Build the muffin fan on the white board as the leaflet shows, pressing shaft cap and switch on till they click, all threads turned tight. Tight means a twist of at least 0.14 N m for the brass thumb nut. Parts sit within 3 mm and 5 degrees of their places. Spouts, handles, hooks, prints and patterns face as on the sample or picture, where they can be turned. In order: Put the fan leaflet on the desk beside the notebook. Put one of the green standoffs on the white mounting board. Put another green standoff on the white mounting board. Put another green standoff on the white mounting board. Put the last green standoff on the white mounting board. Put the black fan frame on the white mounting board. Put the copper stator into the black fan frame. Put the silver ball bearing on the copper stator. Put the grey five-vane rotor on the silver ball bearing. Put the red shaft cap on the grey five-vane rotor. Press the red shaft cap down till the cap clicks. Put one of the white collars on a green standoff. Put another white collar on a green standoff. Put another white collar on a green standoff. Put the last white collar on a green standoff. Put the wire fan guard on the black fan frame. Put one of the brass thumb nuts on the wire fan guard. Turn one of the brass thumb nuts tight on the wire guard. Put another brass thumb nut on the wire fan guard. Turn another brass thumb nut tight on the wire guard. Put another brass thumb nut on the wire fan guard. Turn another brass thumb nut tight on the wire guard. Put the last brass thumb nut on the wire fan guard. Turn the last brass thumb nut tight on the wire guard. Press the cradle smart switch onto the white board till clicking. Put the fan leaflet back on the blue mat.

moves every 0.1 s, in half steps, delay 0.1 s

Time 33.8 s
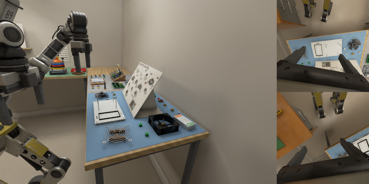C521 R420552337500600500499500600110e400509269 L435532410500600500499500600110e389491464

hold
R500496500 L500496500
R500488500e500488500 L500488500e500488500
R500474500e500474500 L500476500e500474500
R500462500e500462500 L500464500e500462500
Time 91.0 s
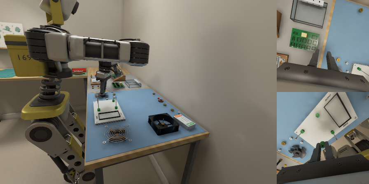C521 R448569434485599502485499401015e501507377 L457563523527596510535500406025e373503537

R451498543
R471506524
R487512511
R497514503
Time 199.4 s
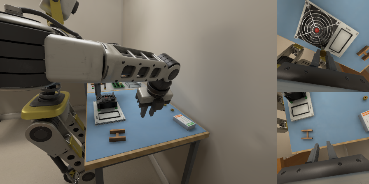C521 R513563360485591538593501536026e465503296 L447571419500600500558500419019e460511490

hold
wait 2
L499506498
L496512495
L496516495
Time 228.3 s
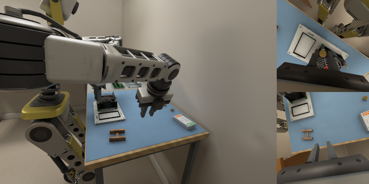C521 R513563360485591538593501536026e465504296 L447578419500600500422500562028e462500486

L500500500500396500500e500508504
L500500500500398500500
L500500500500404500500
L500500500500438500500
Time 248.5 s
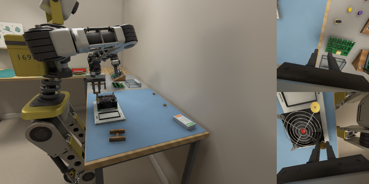C521 R437577444500600500405499469020e489492403 L456564523513599505465500594031e380499539

R500500500500614500500
R500500500499612498500
R500500500499612498500
R500500500500614500500e498496501
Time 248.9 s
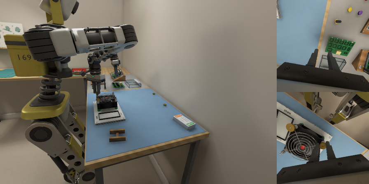C521 R437577444500600500413500549020e489492403 L456564523513599505465500594031e380499539

R500500500500614500500
R500500500500614500500
R500500500500614500500
R500500500500614500500
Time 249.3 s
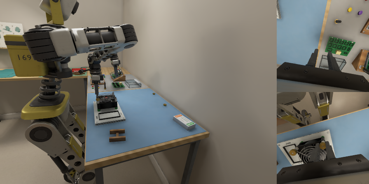C521 R437577444500600500478500598019e489492403 L456564523513599505465500594031e380499539

R502500499499614498500
R502500499499614498500
R502500499498614501500e498496501
R500500500498612501500
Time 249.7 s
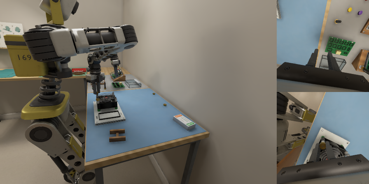C521 R437577444500600500558500582019e489493403 L456564523513599505465500594031e380499539

R500500500499612498500
R500500500499614498500
R500500500500614500500
R500500500500614500500
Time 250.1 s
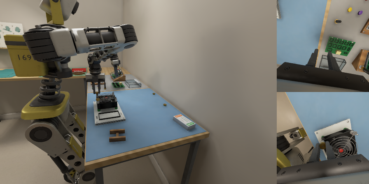C521 R437577444500600500599500513019e489492403 L456564523513599505465500594031e380499539

R500500500500614500500
R500500500500614500500
R500500500498614501500e500496500
R500500500498614501500
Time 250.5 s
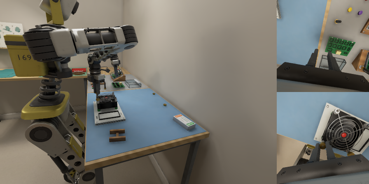C521 R437577444500600500576500435019e489493403 L456564523513599505465500594031e380499539

R500500500499612498500
R500500500499612498500
R500500500500614500500
R500500500500606500500
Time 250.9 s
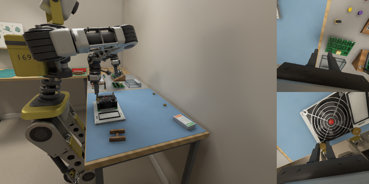C521 R437577444500600500493500400019e489493403 L456564523513599505465500594031e380499539

R500500500498568501500
hold
R500500500500504500500
hold
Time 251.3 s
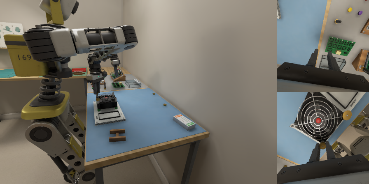C521 R437577444500600500464500407019e489493403 L456564523513599505465500594031e380499539

hold
R500500500500500500510
R500500500500500500509
R500500500500492500500
R500500500500454500500
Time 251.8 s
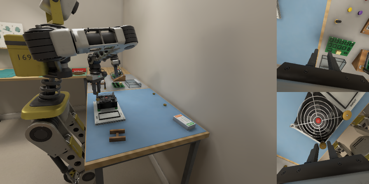C521 R437577444500600500464500407028e489493403 L456564523513599505465500594031e380499539

R500500500500412500500e495496504
R500500500500392500500
R500500500500388500500
R500500500500386500500
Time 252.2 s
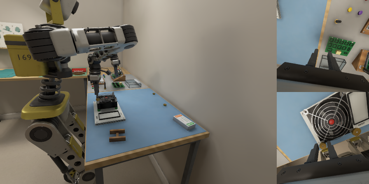C521 R437577444500600500526500403028e489492403 L456564523513599505465500594031e380499539

R500500500500386500500
R500500500500386500500
R500500500501386502500
R500500500501386502500
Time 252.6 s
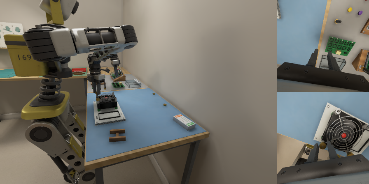C521 R437577444500600500589500454028e489493403 L456564523513599505465500594031e380499539

R500500500500388500500e500494500
R500500500500388500500
R500500500500386500500
R500500500500386500500
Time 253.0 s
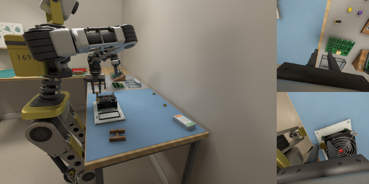C521 R437577444500600500594500535028e489492403 L456564523513599505465500594031e380499539

R500500500501386502500
R500500500501386502500
R500500500500388500500
R500500500500388500500e495494504
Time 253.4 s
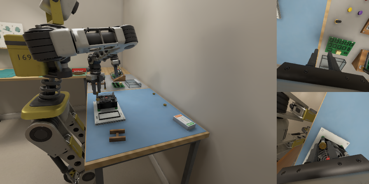C521 R437577444499600500537500593028e489493403 L456564523513599505465500594031e380499539

R500500500500386500500
R500500500500386500500
R500500500500386500500
R500500500501386502500
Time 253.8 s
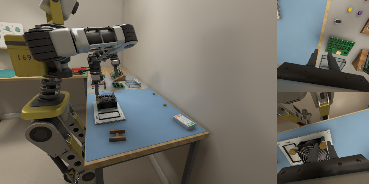C521 R437577444500600500456500590028e488492403 L456564523513599505465500594031e380499539

R500500500501388502500
R500500500500388500500
R500498500500386500500
R500498500500386500500
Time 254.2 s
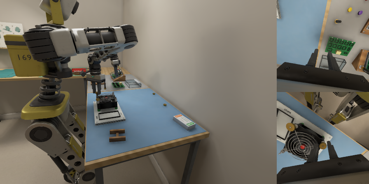C521 R437577444500600500404500529028e489492403 L456564523513599505465500594031e380499539

R500500500500386500500
R500502500500386500500e497494503
R500500500500394500500
R500500500500434500500
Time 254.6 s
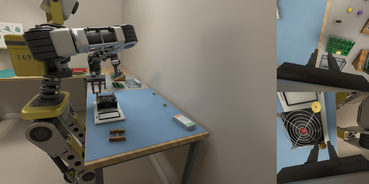C521 R437577444500600500414500448028e489492403 L456563523513599505465500594031e380499539

R500500500500476500500
R500500500500496500500
R500500500500500500472
hold
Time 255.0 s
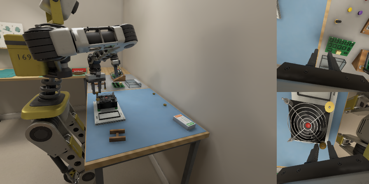C521 R437577444500600500426500432021e488492403 L456564523513599505465500594031e380499539

R500500500
hold
R500500500500508500500
R500500500500546500500
R500500500500588500500
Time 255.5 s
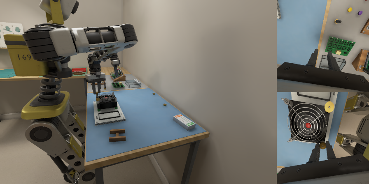C521 R437577444500600500425500434021e488492403 L456564523513599505465500594031e380499539

R500500500500608500500
R500500500500612500500
R500500500500614500500e498496501
R500500500500614500500
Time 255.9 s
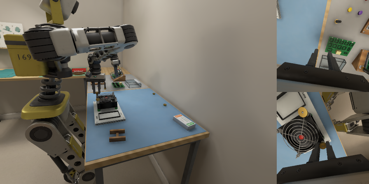C521 R437577444500600500400500500021e489492403 L456564523513599505465500594031e380499539

R500500500500614500500
R500500500499614498500
R500500500499614498500
R500500500500614500500
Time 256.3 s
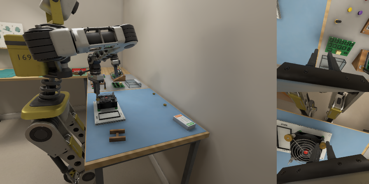C521 R437577444500600500433500574021e489492403 L456564523513599505465500594031e380499539

R500500500498614501500e500498500
R500500500498612501500
R500500500500612500500
R500500500499614498500
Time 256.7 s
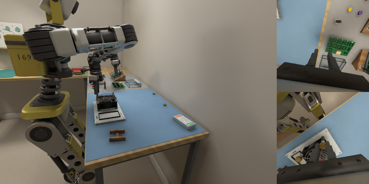C521 R437577444499600500509500600021e489492403 L456563523513599505465500594031e380499539

R500500500497614499500
R500500500498614501500
R500500500500614500500e498494501
R500500500500614500500
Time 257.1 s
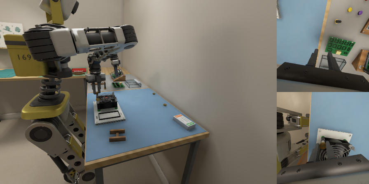C521 R437577444500600500580500560021e489493403 L456564523513599505465500594031e380499539

R500500500500614500500
R500500500500614500500
R500500500500614500500
R500500500500614500500
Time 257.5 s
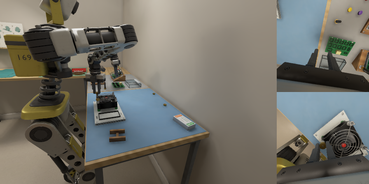C521 R437577444500600500598500481021e489492403 L456564523513599505465500594031e380499539

R500500500498612501500
R500500500498612501500e500496500
R500500500500614500500
R500500500499614498500
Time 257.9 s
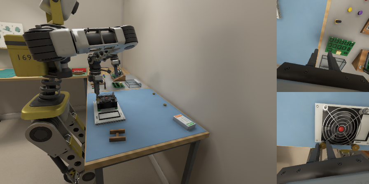C521 R437577444499600500543500410021e489492403 L456563523513599505465500594031e380499539

R500500500499614498500
R500500500499606498500
R500500500498568501500
hold
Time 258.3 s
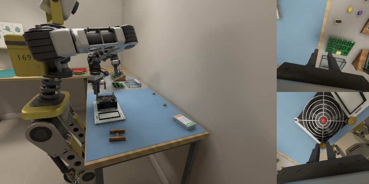C521 R437577444500600500474500403021e489493403 L456564523513599505465500594031e380499539

hold
R500500500500500500500
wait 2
R500500500500500500510
R500500500500500500507
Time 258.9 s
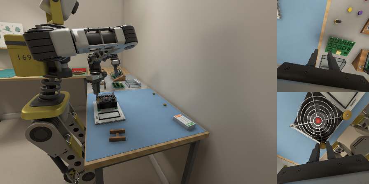C521 R437577444500600500463500407022e489493403 L456564523513599505465500594031e380499539

hold
hold
R500500500500492500500
R500500500500454500500
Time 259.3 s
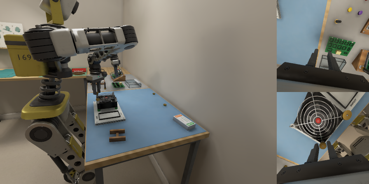C521 R437577444500600500463500407028e489493403 L456564523513599505465500594031e380499539

R500500500500412500500
R500500500500392500500
R500500500500388500500
R500500500500386500500
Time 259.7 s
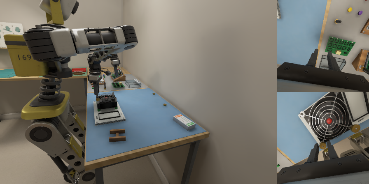C521 R437577444500600500515500401028e489493403 L456564523513599505465500594031e380499539

R500500500500386500500e495492504
R500500500500386500500
R500500500500386500500
R500500500501386502500
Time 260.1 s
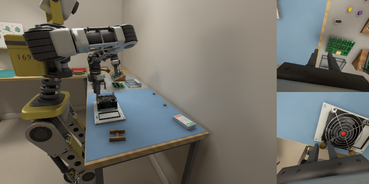C521 R437577444500600500584500445028e488492403 L456564523513599505465500594031e380499539

R500500500501386502500
R500500500500386500500
R500500500500388500500
R500500500500388500500
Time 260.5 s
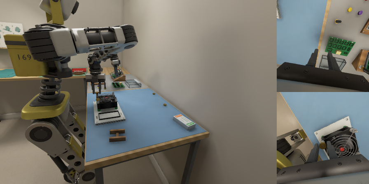C521 R437577444500600500597500525028e489492403 L456564523513599505465500594031e380499539

R500500500501386502500
R500500500501386502500
R500500500500386500500
R500500500500386500500e495492504
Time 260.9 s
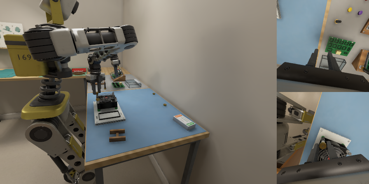C521 R437577444499600500537500593028e489493403 L456564523513599505465500594031e380499539

R500500500500386500500
R500500500500388500500
R500500500500388500500
R500500500501386502500
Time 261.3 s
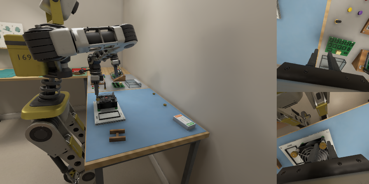C521 R437577444500600500466500594028e488492403 L456564523513599505465500594031e380499539

R500500500501386502500
R500500500500386500500
R500500500500386500500
R500500500500386500500
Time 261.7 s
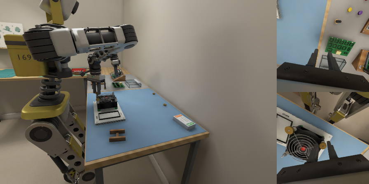C521 R437577444500600500404500528028e489492403 L456564523513599505465500594031e380499539

R500500500500388500500
R500500500500388500500
R501500502500394500500
R501500502500432500500
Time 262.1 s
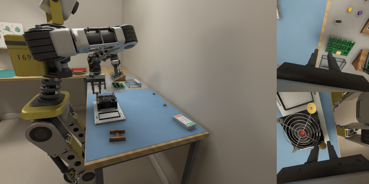C521 R437577444500600500410500457028e489492403 L456564523513599505465500594031e380499539

R500500500500474500500
hold
R500500500500500500472
hold
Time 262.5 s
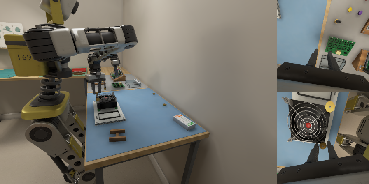C521 R437577444500600500427500432025e489493403 L456564523513599505465500594031e380499539

hold
hold
R500500500500508500500
R500500500500546500500e498492501
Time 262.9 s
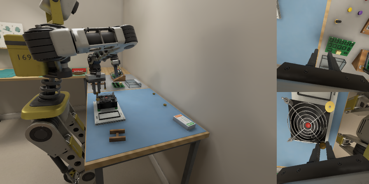C521 R437577444500600500426500432019e489493403 L456564523513599505465500594031e380499539

R500500500500588500500
R500500500500610500500
R500500500500614500500
R500500500500614500500
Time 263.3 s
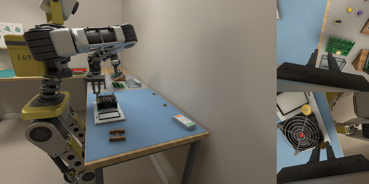C521 R437577444499600500400499500019e488492403 L456564523513599505465500594031e380499539

R500500500499614498500
R500500500499614498500
R500500500500612500500e498496501
R500500500500612500500
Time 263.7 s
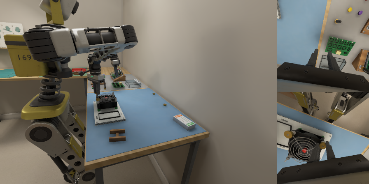C521 R437577444500600500425500567019e489492403 L456564523513599505465500594031e380499539

R500500500500614500500
R500500500500614500500
R500500500497614499500
R500500500497614499500
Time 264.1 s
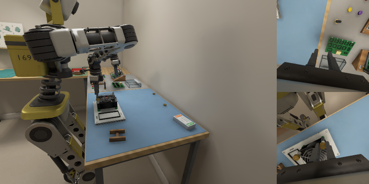C521 R437577444500600500509500600019e489492403 L456564523513599505465500594031e380499539

R500500500500614500500
R500500500500614500500e500496500
R500500500500614500500
R500500500500614500500
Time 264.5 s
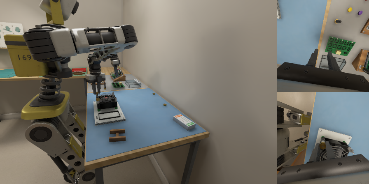C521 R437578444500600500580500560019e489492403 L456563523513599505465500594031e380499539

R500500500500612500500
R500500500500612500500
R500500500500614500500e498496501
R500500500498614501500
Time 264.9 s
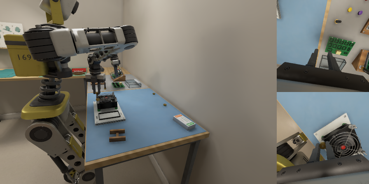C521 R437578444500600500600500492019e489493403 L456564523513599505465500594031e380499539

R500500500498614501500
R500500500500614500500
R500500500499614498500
R500500500497614499500
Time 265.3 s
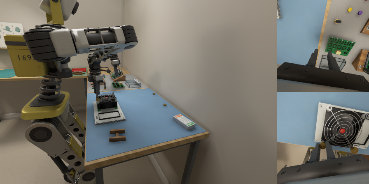C521 R437578444500600500561500421019e489493403 L456564523513599505465500594031e380499539

R500500500498614501500
R500500500500614500500e500496500
R500500500499606498500
R500500500500566500500
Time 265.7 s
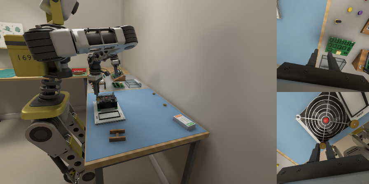C521 R437578444500600500474500403019e489493403 L456564523513599505465500594031e380499539

R500500500500524500500
hold
hold
R500500500500500500510
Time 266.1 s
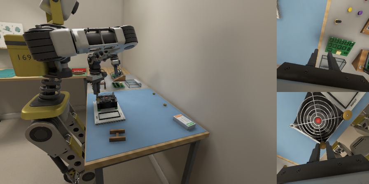C521 R437578444500600500464500407019e489493403 L456564523513599505465500594031e380499539

R500500500500500500509
hold
hold
R500500500500492500500
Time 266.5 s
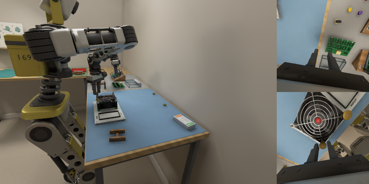C521 R437578444500600500464500407028e489493403 L456564523513599505465500594031e380499539

R500500500500454500500
R500500500500412500500
R500500500500392500500
R500500500500388500500
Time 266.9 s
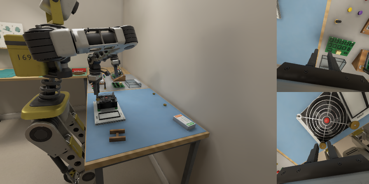C521 R437578444500600500506500400028e489493403 L456564523513599505465500594031e380499539

R500500500500386500500
R500500500500386500500
R500500500500386500500
R500500500500386500500e500494500
